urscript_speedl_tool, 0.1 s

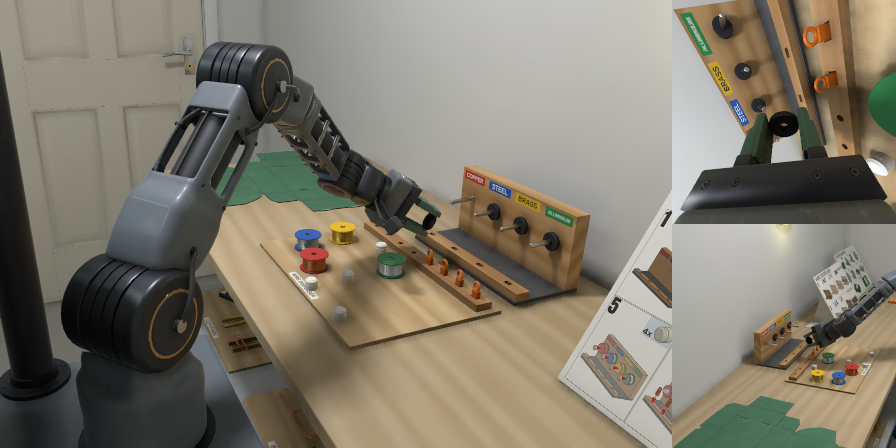R 175 414 1081, 85 51 16, -50 86 -7, 32. Base. Camera 1314, 1 37 93, 100 -2 0

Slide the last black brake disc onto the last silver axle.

speedl(in_tool([-0.107, -0.007, 0.022, 0.64, -0.21, -0.25]), a=5)
rq_move(255)
set_base([0.000, 0.000, 0.00])
